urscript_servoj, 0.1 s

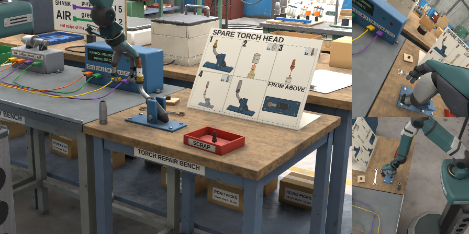R joints 24 52 120 -22 5, 489 -169 130, -10 10 -99, 87 -47 -13, 41, tips 15 19 124, 24 75 126, 6 75 125. Torso joints 835. Base. Camera -1125 -1064 582, 87 38 -30, 40 -91 1
servoj([0.4146, 0.9102, 2.1005, -0.3830, 0.0933])
rq_move(146)
set_thumb([0.015, 0.019, 0.124])
set_index([0.024, 0.075, 0.126])
set_middle([0.006, 0.075, 0.125])
set_torso([0.835])
set_base([0.000, 0.000, 0.0000])

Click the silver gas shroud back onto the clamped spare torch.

servoj([0.4229, 0.9205, 2.2627, -0.6133, 0.0511])
rq_move(144)
set_thumb([0.015, 0.019, 0.125])
set_base([0.000, 0.000, -0.0001])
